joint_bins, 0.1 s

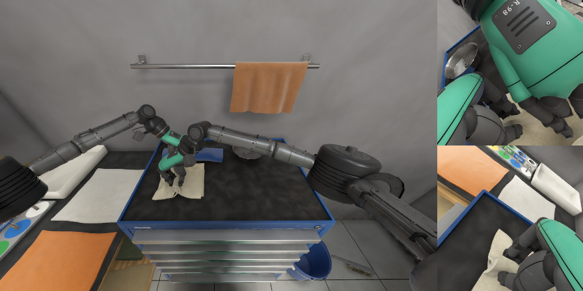R joints 76 10 -82 80 93 -61 -25, 418 152 170, -8 -1 -100, -1 100 -1, 5, tips 14 29 124, 22 49 125, 3 51 126, -13 48 122, -27 88 110. L joints 73 40 -72 72 110 -77 -63, 519 143 171, -8 0 -100, 1 100 0, 4, tips 15 -30 124, 22 -50 126, 5 -49 126, -13 -47 121, -28 -88 110. Torso joints 362. Base. Head 0 36. Camera 100 0 581, 79 0 -61, 0 -100 0

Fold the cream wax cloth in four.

129 128 129 129 128 126 130 0 128 128 128 128 128 128 128 128 128 128 128 128 128 128 128 130 128 129 129 128 127 130 0 128 128 128 128 128 128 128 128 128 128 128 128 128 128 128 128 128 128 128 128 128
